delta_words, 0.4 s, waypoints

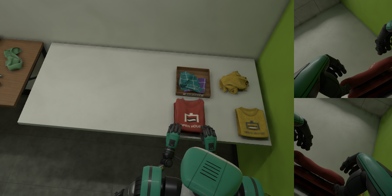R 370 1394 728, -18 33 93, -1 -94 33, 39, tips 17 18 125, 21 72 125, 4 73 125, -13 72 121, -27 74 110. L 227 1387 738, 31 33 89, -6 94 -33, 28, tips 15 -25 124, 21 -68 125, 4 -68 125, -13 -69 122, -28 -71 109. Base. Camera 2262, 2 82 57, 100 -2 0

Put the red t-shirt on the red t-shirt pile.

R right 2 down 1 near 25 tipaway 0 open 2t498500500i500500500m500500500l500500500 L left 7 up 1 near 24 tipnear 1 open 1t500500500i500499500m500499500r500500500l500500501 B500500500
